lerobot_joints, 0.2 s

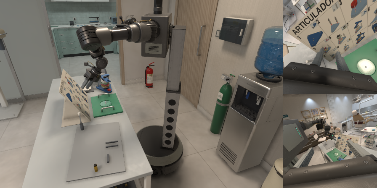R joints 33 60 -10 116 -54 47 -111, 434 -243 515, -2 100 -7, 100 2 -2, 110. L joints 96 53 -128 129 -69 -56 -33, 471 415 229, 56 28 -78, -18 -88 -44, 39. Torso joints 893. Base. Camera -125 1345 749, 19 -85 -48, -98 -22 0
{"right_j1.pos": 33.5, "right_j2.pos": 59.6, "right_j3.pos": -9.9, "right_j4.pos": 115.5, "right_j5.pos": -54.4, "right_j6.pos": 47.3, "right_j7.pos": -110.9, "right_grip.pos": 100, "left_j1.pos": 95.6, "left_j2.pos": 52.9, "left_j3.pos": -128.3, "left_j4.pos": 129.3, "left_j5.pos": -68.5, "left_j6.pos": -56.0, "left_j7.pos": -32.9, "left_grip.pos": 36, "t1.pos": 893.2, "forward.pos": 0.0, "left.pos": 0.0, "turn_left.pos": 0.0}

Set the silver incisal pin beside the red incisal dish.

{"right_j1.pos": 33.9, "right_j2.pos": 59.6, "right_j3.pos": -9.6, "right_j4.pos": 115.7, "right_j5.pos": -54.4, "right_j6.pos": 47.3, "right_j7.pos": -110.2, "right_grip.pos": 100, "left_j1.pos": 92.3, "left_j2.pos": 64.1, "left_j3.pos": -125.6, "left_j4.pos": 130.2, "left_j5.pos": -58.7, "left_j6.pos": -61.8, "left_j7.pos": -41.1, "left_grip.pos": 36, "t1.pos": 889.1, "forward.pos": 0.0, "left.pos": 0.0, "turn_left.pos": 0.0}
